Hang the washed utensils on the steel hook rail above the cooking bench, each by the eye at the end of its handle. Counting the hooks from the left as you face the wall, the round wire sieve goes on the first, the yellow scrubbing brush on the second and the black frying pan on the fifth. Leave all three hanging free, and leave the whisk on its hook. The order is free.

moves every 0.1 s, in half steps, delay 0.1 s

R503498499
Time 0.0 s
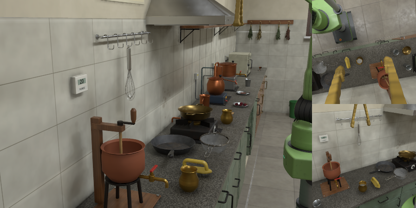C513 R581504588500600499467499406096e700479655

R504504498
R504518498e477516485
R504534498e475534484
R502542497e475542484
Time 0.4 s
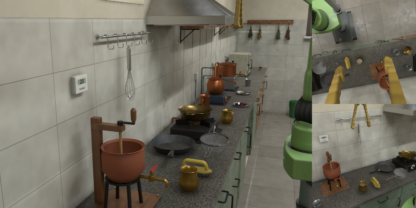C513 R581507588500600499466499406096e700481656

R502536497e473540482
R504522498e473530482
R504508498
R504500498
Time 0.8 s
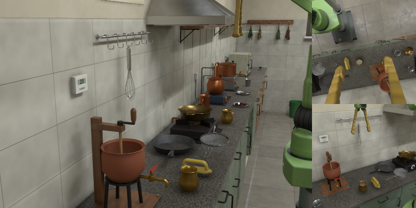C513 R581514588500600499466500406096e700489655

hold
hold
hold
R503508507500498500460
R503520517501494498460
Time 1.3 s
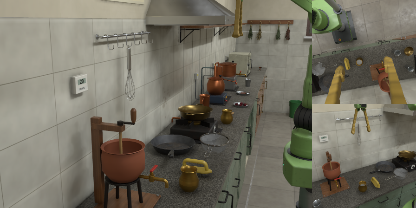C513 R581514588500600499466500406096e700489655

R502538533502488497460
R503552547503482495460
R503566562504478493500
R501576568504476493500
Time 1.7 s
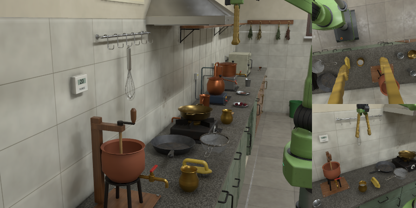C513 R581522595503600500475501403073e704490657

R501580572505476492500
R501578575505474492500
R501578572507474493500
R501578572507474493500
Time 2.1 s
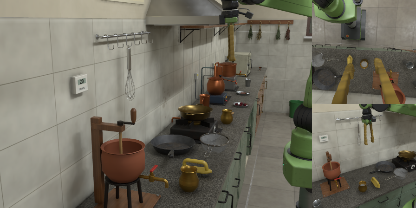C513 R580540611509600504494504400050e710490658

R501580572505474492500
R499580574505474492500
R501578575507474493500
R499578574507474493500
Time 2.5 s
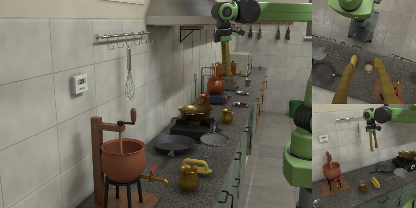C513 R580558628513599509514507401050e712491657

R499578574507474493500
R498578573506474494500
R498578573506474494500
R498578575507474493500
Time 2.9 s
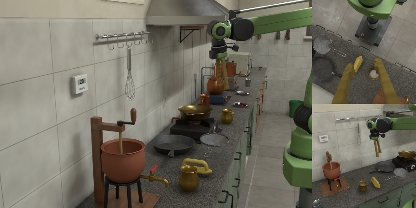C513 R579576644516598515533509406050e711490655

R498578575507474493500
R499578574507474493500
R498578573507474493500
R497578574505474492500
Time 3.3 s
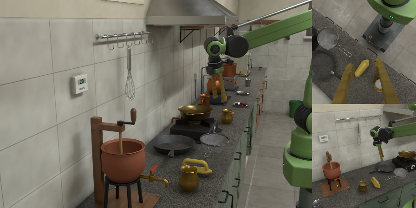C513 R578594661518596521551509415050e705490653

R497578574505474492500
R497578574507474493500
R497578574507474493500
R497578574506474494500
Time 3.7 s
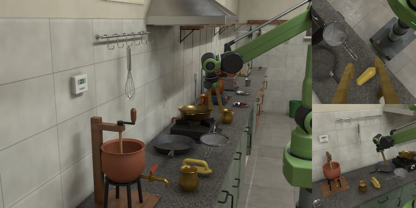C513 R577612677520594528567508426050e694489652

R494578575506474494500
R497578574507474493500
R497578574505474492500
R496578572505474492500
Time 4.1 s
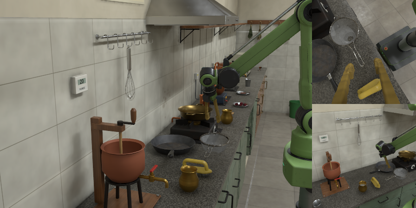C513 R576630694519592535580506441050e680490654

R496580564506476494500
R495582554506478494500
R500582540503482495500
R500582529503484495500
